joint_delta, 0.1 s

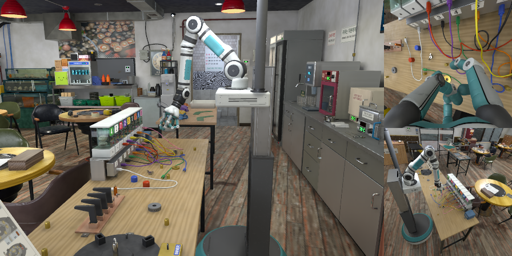R joints 12 37 137 118 31 19, 488 25 1041, 43 37 -82, -71 -42 -56, 39, tips 0 28 100, 19 -7 147, 16 22 108, -16 22 108, -20 -7 147. Torso joints 919. Base. Camera 93 1765 1418, 12 -97 -21, -99 -12 -1

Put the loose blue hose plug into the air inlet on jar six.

R489493518438503479499t500500500i501499501m500500501r500500500l500500500 B500500500
